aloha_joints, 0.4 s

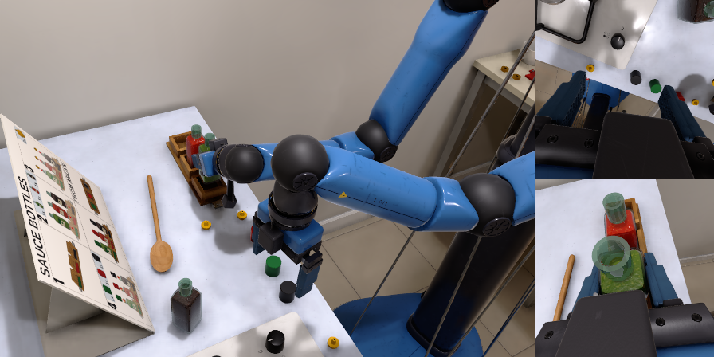R joints 15 13 89 -54 -95 79, 460 -507 94, -18 -79 -59, -98 22 0, 48. L joints -32 52 63 0 -115 32, 600 -105 224, 0 0 -100, 0 -100 0, 94. Torso joints 793. Base. Camera 971 212 876, -51 -51 -69, -76 64 8
[-0.553, 0.903, 1.108, 0.000, -2.010, 0.553, 1.00, 0.269, 0.222, 1.559, -0.945, -1.653, 1.375, 0.51, 0.793, 0.000, 0.000, 0.000]

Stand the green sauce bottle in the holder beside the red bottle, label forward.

[-0.553, 0.902, 1.112, 0.000, -2.012, 0.553, 1.00, 0.269, 0.218, 1.517, -0.943, -1.626, 1.411, 0.41, 0.793, 0.000, 0.000, 0.000]
